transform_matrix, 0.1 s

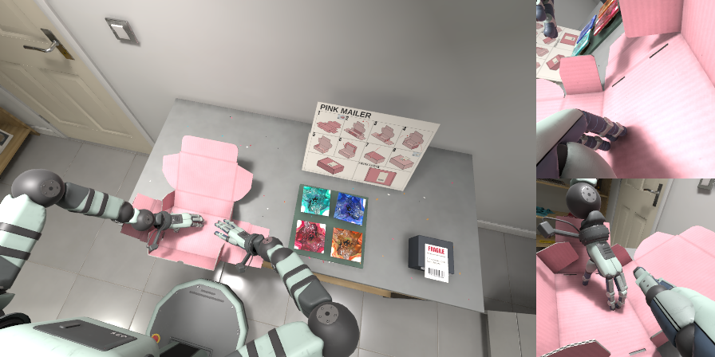R 387 -153 919, -39 39 -83, 69 72 2, 24, tips 47 87 62, 22 120 82, 4 127 89, -15 122 81. L 430 33 812, 1 -1 -100, -50 87 -2, 81, tips 12 10 103, 18 -87 105, 4 -92 104, -10 -90 102. Base. Camera 290 -317 1819, 38 10 -92, 25 -97 0
right matrix: -0.608 0.692 -0.388 0.387 0.571 0.721 0.392 -0.153 0.551 0.017 -0.834 0.919; gripper: 0.024; thumb: 0.047 0.087 0.062; index: 0.022 0.120 0.082; middle: 0.004 0.127 0.089; ring: -0.015 0.122 0.081
left matrix: -0.868 -0.496 0.009 0.430 -0.496 0.868 -0.015 0.033 -0.001 -0.017 -1.000 0.812; gripper: 0.081; thumb: 0.012 0.010 0.103; index: 0.018 -0.087 0.105; middle: 0.004 -0.092 0.104; ring: -0.010 -0.090 0.102
base: 0.000 0.000 0.000

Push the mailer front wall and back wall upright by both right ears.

right matrix: -0.529 0.754 -0.389 0.395 0.546 0.653 0.524 -0.148 0.649 0.065 -0.758 0.917; index: 0.022 0.119 0.082; middle: 0.004 0.129 0.085
left matrix: -0.869 -0.495 -0.004 0.428 -0.495 0.869 -0.001 0.036 0.004 0.001 -1.000 0.806; thumb: 0.013 0.010 0.103; index: 0.018 -0.089 0.104; middle: 0.004 -0.090 0.105
